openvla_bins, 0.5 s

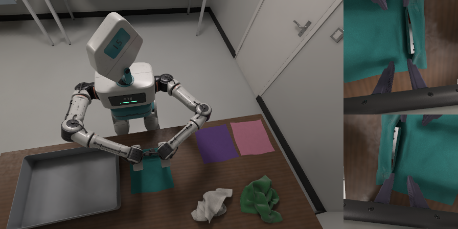R -196 281 1027, -9 36 93, 19 92 -34, 34. L -54 268 1046, -9 36 93, -18 -92 34, 34. Base. Camera 1888, 6 -51 -86

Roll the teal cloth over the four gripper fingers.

131 126 108 98 131 124 88 131 124 109 98 132 124 88 128 128 128
